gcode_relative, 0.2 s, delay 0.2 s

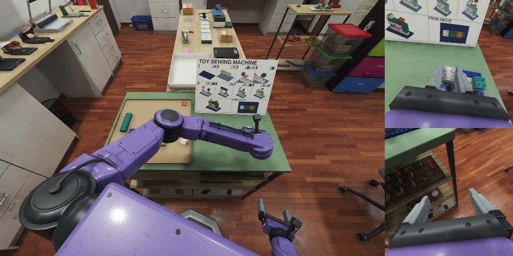R 336 -260 719, 82 0 -57, 0 -100 0, 94. L 612 -66 858, 80 15 -57, 19 -98 0, 31. Base. Head 23 54. Camera 118 28 1433, 54 23 -81, 39 -92 0

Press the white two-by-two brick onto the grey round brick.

T2 G91 G1 X0.0 Y0.0 Z-1.9 A0.0 B0.0 C0.0 S1.2
